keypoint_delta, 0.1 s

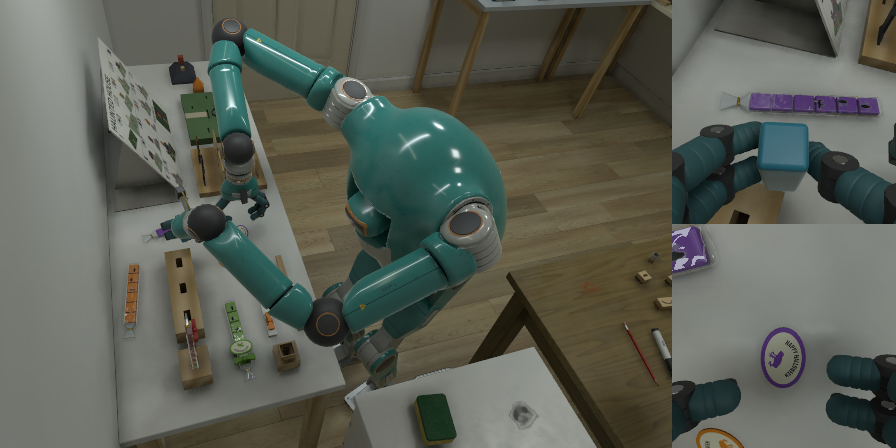R -133 992 898, 0 100 1, 92 -1 40, 44, tips 0 -31 130, 12 30 131, -12 30 131. L -253 918 800, -38 71 59, 84 0 55, 17, tips 0 17 145, 12 -18 146, -12 -17 146. Base. Camera 1040, 8 74 67, 99 -11 0

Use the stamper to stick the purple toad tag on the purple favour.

R500520497504500504498500497t500500500i500500500m500500500 L490506515487500491511500507t500473486i500524490m500525488 B500500500
